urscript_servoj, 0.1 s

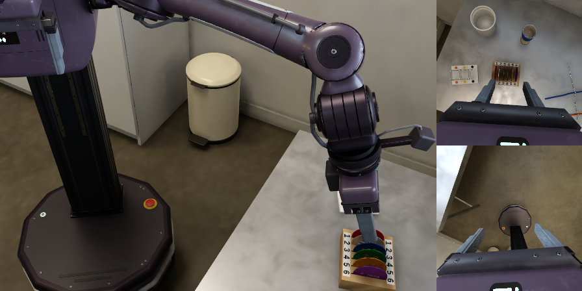R joints 148 1 -102 87 -84 58 173, 372 62 318, 0 0 -100, 0 -100 0, 110. L joints 115 5 114 58 57 35 85, 595 574 152, 12 32 -94, 94 -34 0, 60. Torso joints 665. Camera 1004 284 735, -71 10 -70, 13 99 0
servoj([2.5816, 0.0103, -1.7823, 1.5176, -1.4646, 1.0183, 3.0159]) # right
rq_move(0) # right
servoj([2.0031, 0.0925, 1.9930, 1.0143, 0.9864, 0.6168, 1.4896]) # left
rq_move(115) # left
set_torso([0.665])

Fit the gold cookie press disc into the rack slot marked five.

halt
